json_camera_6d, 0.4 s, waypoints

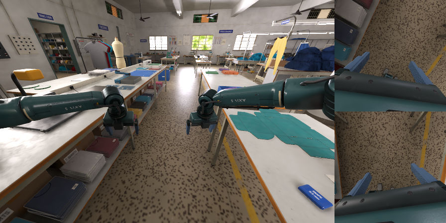R 166 99 577, 3 71 71, 99 -9 5, 110. L -206 99 535, -8 71 70, 99 -1 12, 110. Base. Head 7 29. Camera 1311, 0 -87 -49
{"right": {"position": [0.166, 0.099, 0.577], "rotation": [-0.098, -0.701, 0.706, 0.995, -0.087, 0.051], "gripper": 0.110}, "left": {"position": [-0.206, 0.099, 0.535], "rotation": [-0.098, -0.699, 0.708, 0.992, -0.014, 0.123], "gripper": 0.110}, "base": [0.000, 0.000, 0.000], "head": [0.128, 0.515]}

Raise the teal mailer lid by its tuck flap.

{"right": {"position": [0.165, 0.099, 0.576], "rotation": [-0.098, -0.702, 0.705, 0.995, -0.089, 0.050], "gripper": 0.110}, "left": {"position": [-0.206, 0.099, 0.534], "rotation": [-0.098, -0.701, 0.706, 0.992, -0.015, 0.122], "gripper": 0.110}, "base": [0.030, -0.002, -0.058], "head": [0.128, 0.515]}
